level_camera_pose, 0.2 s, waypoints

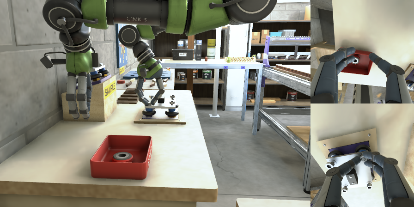R -21 223 940, -1 100 1, -98 -1 19, 6, tips 0 -12 144, 12 11 145, -12 11 146. L -170 165 612, 0 100 0, 0 0 100, 32, tips 0 25 145, 12 -25 146, -12 -25 147. Base. Camera 291, 0 24 97, 100 0 0
R495556485499600501402499519006t500500500i500500500m500500500 L457541403500600500500500600032t500500500i500500500m500500500 B500500500

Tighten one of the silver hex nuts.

R495555485500600500429500571000t500510496i500493498m500492497 L458541403500600500500500600032m500499500
